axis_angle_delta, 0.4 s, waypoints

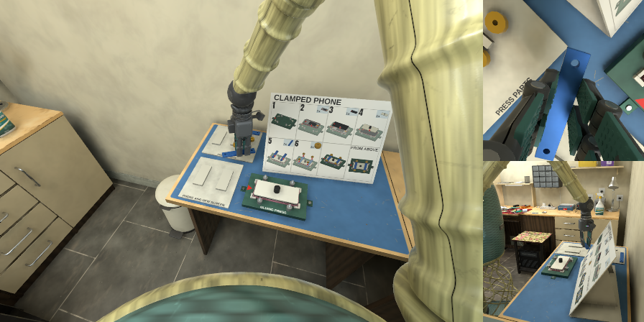R 707 -4 96, 1 -1 -100, -98 -20 0, 22. Base. Head 0 46. Camera 131 1 623, 70 0 -72, 0 -100 0

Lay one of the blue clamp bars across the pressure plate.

position: -8.4 -4.5 -0.1; rotation: 0.00 0.01 1.00 43.3; gripper: 1.2
base: 0.0 0.0 0.0
